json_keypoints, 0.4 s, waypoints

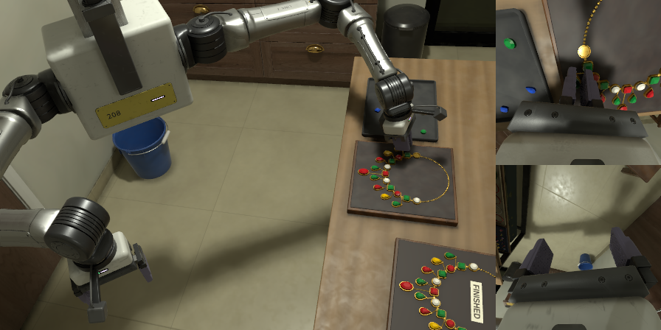R 603 -151 1054, 0 0 -100, 0 -100 0, 94. L 426 616 851, 21 16 -96, 60 -80 0, 11. Camera 1068 -1 1742, -65 18 -74, 40 91 -13
{"right": {"points": [602.8, -150.6, 1173.7, 602.8, -93.6, 1053.7, 602.8, -207.6, 1053.7]}, "left": {"points": [400.0, 596.7, 967.1, 435.0, 603.1, 851.4, 416.3, 628.2, 851.4]}}

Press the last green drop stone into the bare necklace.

{"right": {"points": [602.8, -150.5, 1173.8, 602.8, -93.5, 1053.8, 602.8, -207.5, 1053.8]}, "left": {"points": [400.2, 596.8, 958.5, 431.8, 607.7, 842.8, 419.8, 623.8, 842.8]}}
